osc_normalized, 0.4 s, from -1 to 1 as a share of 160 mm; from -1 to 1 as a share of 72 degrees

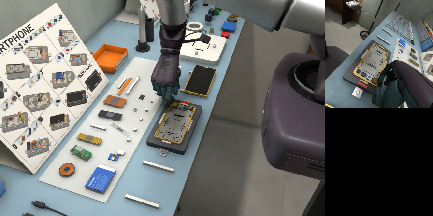R 414 -181 32, -12 -6 -99, 1 100 -6, 5, tips 18 33 106, 18 61 107, 6 44 74, -10 40 66, -21 39 59. Camera 189 556 674, 25 -71 -66, -94 -34 1

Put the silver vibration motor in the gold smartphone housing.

[0.478, 0.219, 0.004, 0.037, 0.002, 0.007, 0.90, 0.000, -0.010, 0.002, -0.003, 0.009, 0.006, 0.003, 0.000, 0.009, 0.003, 0.000, 0.010, 0.003, 0.000, 0.007]
